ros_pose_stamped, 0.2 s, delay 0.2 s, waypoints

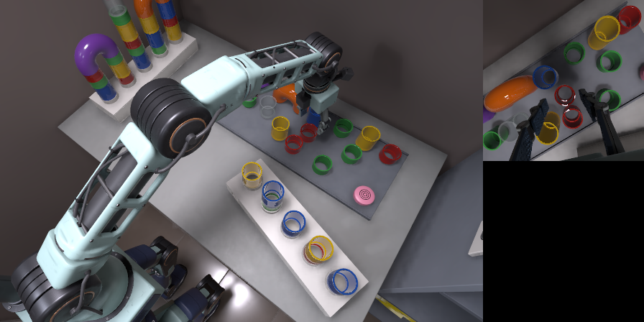R 707 -147 112, 14 -5 -99, -31 -95 0, 70. Base. Camera 223 -290 827, 32 29 -90, 60 -80 -5
pose: {position: {x: 0.7073, y: -0.1467, z: 0.1117}, orientation: {x: 0.985, y: -0.156, z: 0.074, w: 0.014}}
gripper: {position: 0.0698}
base: {forward: 0.0000, left: 0.0000, turn_left: 0.000}

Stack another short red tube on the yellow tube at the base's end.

pose: {position: {x: 0.7064, y: -0.1471, z: 0.0907}, orientation: {x: 0.984, y: -0.162, z: 0.075, w: 0.016}}
base: {forward: 0.0001, left: 0.0003, turn_left: 0.000}
